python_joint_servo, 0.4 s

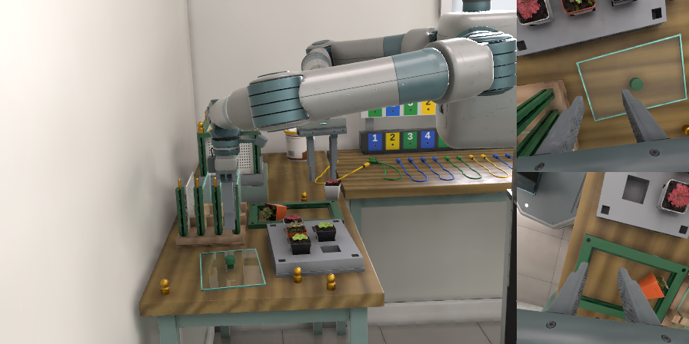R joints 86 39 -98 135 -100 85 -11, 421 -151 135, 0 0 -100, 96 29 0, 47. L joints 85 27 -99 93 -95 79 -106, 632 118 99, 1 1 -100, -14 99 0, 60. Torso joints 780. Base. Camera 334 1522 586, 15 -96 -25, -99 -14 -5
right.servo_j([1.499, 0.686, -1.718, 2.353, -1.751, 1.478, -0.186])
right.gripper.move(0.047)
left.servo_j([1.491, 0.476, -1.728, 1.623, -1.665, 1.381, -1.842])
left.gripper.move(0.060)
torso.move(0.780)
base.move(0.000, 0.000, 0.000)

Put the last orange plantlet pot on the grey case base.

right.servo_j([1.491, 0.657, -1.718, 2.238, -1.717, 1.504, -0.105])
right.gripper.move(0.067)
left.servo_j([1.490, 0.476, -1.728, 1.621, -1.665, 1.381, -1.844])
